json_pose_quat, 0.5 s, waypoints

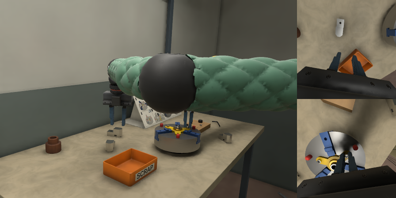R 691 48 105, 0 -1 -100, -86 -50 0, 12. L 850 351 151, 0 0 -100, -87 -50 0, 35. Base. Camera 208 1048 451, 57 -80 -21, -81 -59 5
{"right": {"position": [0.691, 0.048, 0.105], "rotation": [0.002, 0.867, -0.498, 0.003], "gripper": 0.012}, "left": {"position": [0.850, 0.351, 0.151], "rotation": [0.002, 0.866, -0.500, 0.000], "gripper": 0.035}, "base": [0.000, 0.000, 0.000]}

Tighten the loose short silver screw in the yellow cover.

{"right": {"position": [0.691, 0.049, 0.104], "rotation": [0.003, 0.478, -0.878, -0.001], "gripper": 0.000}, "left": {"position": [0.850, 0.351, 0.150]}}
